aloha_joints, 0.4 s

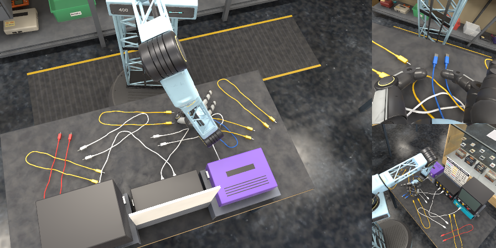R joints -11 77 22 94 161 -65 101, 417 225 41, -73 -28 -63, -47 87 16, 29, tips 0 -27 158, 30 125 157, 0 25 160, -30 125 157. Torso joints 765. Base. Camera 1095 138 1374, -41 5 -91, 0 100 6
[-0.200, 1.351, 0.378, 1.641, 2.818, -1.126, 1.757, 0.19, 0.000, -0.027, 0.158, 0.030, 0.125, 0.157, 0.000, 0.025, 0.160, -0.030, 0.125, 0.157, 0.765, 0.000, 0.000, 0.000]

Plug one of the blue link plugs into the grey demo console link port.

[-0.149, 1.360, 0.409, 1.675, 2.805, -1.094, 1.805, 0.19, 0.000, -0.028, 0.157, 0.030, 0.125, 0.157, 0.000, 0.025, 0.160, -0.030, 0.125, 0.157, 0.765, 0.000, 0.000, 0.000]
